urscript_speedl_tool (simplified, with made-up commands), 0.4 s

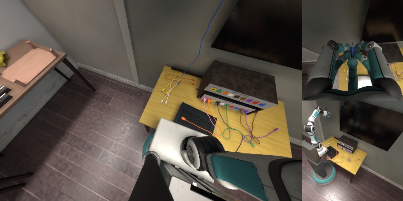R 275 127 507, 36 58 73, 30 67 -68, 21, tips 0 -24 146, 23 -8 147, 8 8 143, 12 -17 93, -10 -6 143. Base. Camera 1637, 0 91 42, 100 0 0

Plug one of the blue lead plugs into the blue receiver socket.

speedl(in_tool([0.095, 0.048, -0.084, -0.29, -0.04, 0.12]), a=5)
rq_move(244)
set_thumb([0.000, 0.000, 0.000])
set_index([0.000, 0.000, 0.000])
set_middle([0.000, 0.000, 0.000])
set_ring([0.000, 0.000, 0.000])
set_little([0.000, 0.000, 0.000])
set_base([0.000, 0.000, 0.000])
